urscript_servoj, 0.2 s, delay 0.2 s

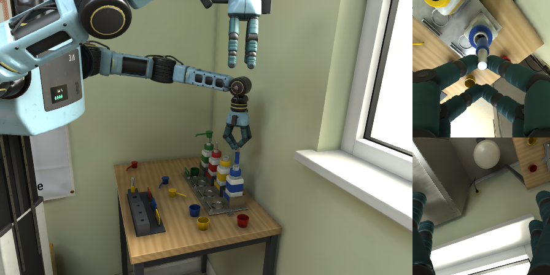R joints 123 -6 -129 16 -42 111 109, 577 -114 602, 0 0 -100, 0 100 0, 112, tips 19 -66 131, 19 66 131, -19 66 131, -19 -66 131. L joints 80 38 -86 58 -96 84 -1, 597 304 264, 0 0 -100, 93 -36 0, 5, tips 18 11 129, 19 -9 129, -19 -4 128, -19 5 127. Torso joints 873. Base. Camera 553 -787 642, -6 95 -31, 100 7 4
servoj([2.1475, -0.0970, -2.2448, 0.2796, -0.7339, 1.9440, 1.9073]) # right
rq_move(0) # right
set_thumb([0.019, -0.066, 0.131]) # right
set_index([0.019, 0.066, 0.131]) # right
set_middle([-0.019, 0.066, 0.131]) # right
set_ring([-0.019, -0.066, 0.131]) # right
servoj([1.3983, 0.6581, -1.5082, 1.0144, -1.6679, 1.4625, -0.0121]) # left
rq_move(245) # left
set_thumb([0.018, 0.011, 0.129]) # left
set_index([0.019, -0.009, 0.129]) # left
set_middle([-0.019, -0.004, 0.128]) # left
set_ring([-0.019, 0.005, 0.127]) # left
set_torso([0.873])
set_base([0.000, 0.000, 0.0000])

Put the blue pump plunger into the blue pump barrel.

servoj([1.3845, 0.6543, -1.5198, 1.0189, -1.6835, 1.4451, 0.0031]) # left
rq_move(255) # left
set_thumb([0.018, -0.016, 0.113]) # left
set_index([0.019, 0.030, 0.096]) # left
set_middle([-0.019, 0.030, 0.098]) # left
set_ring([-0.019, -0.029, 0.099]) # left
